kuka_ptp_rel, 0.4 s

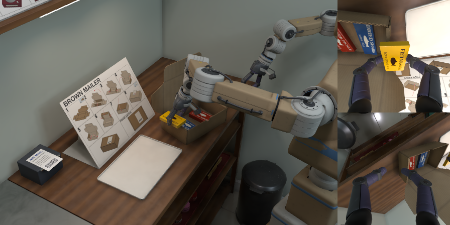R joints 94 26 -97 91 -56 1 77, 476 -87 140, 21 42 -88, 14 88 45, 34, tips 0 -25 146, 0 25 147. L joints 99 27 -109 75 -64 -5 56, 557 270 120, 35 2 -94, -12 99 -2, 49, tips 0 35 145, 0 -30 146. Torso joints 557. Base. Camera -350 1149 1058, 59 -55 -58, -68 -73 0

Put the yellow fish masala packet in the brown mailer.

R: PTP_REL {A1 0.02, A2 -0.02, A3 0.01, A4 0.07, A5 -0.02, A6 -0.05, A7 0.07}
R: GRIP(34.0)
L: PTP_REL {A1 -3.85, A2 -14.61, A3 0.07, A4 -10.42, A5 1.87, A6 -1.13, A7 -2.79}
L: GRIP(34.1)
